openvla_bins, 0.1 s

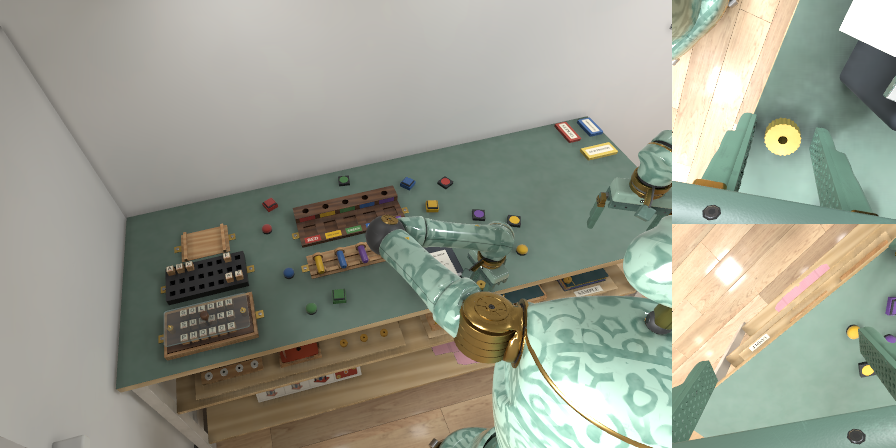R 626 5 1006, 6 63 77, -97 -15 20, 110. L 406 167 1285, 6 63 78, -41 -70 59, 43. Base. Camera 1140, -6 -63 -77

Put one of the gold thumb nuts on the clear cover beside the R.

128 128 128 128 128 128 255 128 128 128 128 128 128 34 128 128 128
